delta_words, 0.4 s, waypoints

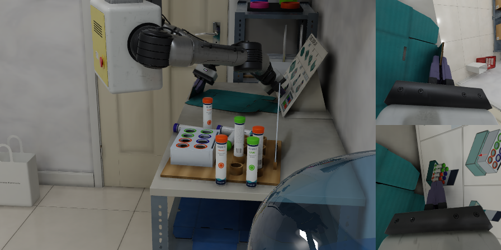R 393 610 2137, 60 64 47, 72 -69 2, 0. L 35 625 2223, -53 74 -42, -82 -32 46, 3. Base. Camera 1528, 0 34 94, 100 0 0

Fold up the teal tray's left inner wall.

R right 13 down 7 near 7 cw 1 open 5 L left 6 down 3 near 4 tipleft 2 close 3 B500500500
